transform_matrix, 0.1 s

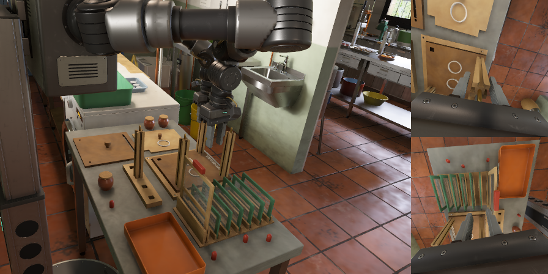R 391 -296 307, 0 0 -100, -100 -9 0, 30. L 620 65 193, 0 0 -100, 100 -8 0, 42. Base. Camera -183 -975 762, 56 70 -45, 81 -57 12
right matrix: 0.086 -0.996 0.003 0.391 -0.996 -0.086 0.000 -0.296 0.000 -0.003 -1.000 0.307; gripper: 0.030
left matrix: 0.084 0.996 -0.001 0.620 0.996 -0.084 0.005 0.065 0.005 -0.001 -1.000 0.193; gripper: 0.042
base: 0.000 0.000 0.000

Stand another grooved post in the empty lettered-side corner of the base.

left matrix: 0.084 0.996 0.001 0.620 0.996 -0.084 0.005 0.065 0.005 0.001 -1.000 0.193
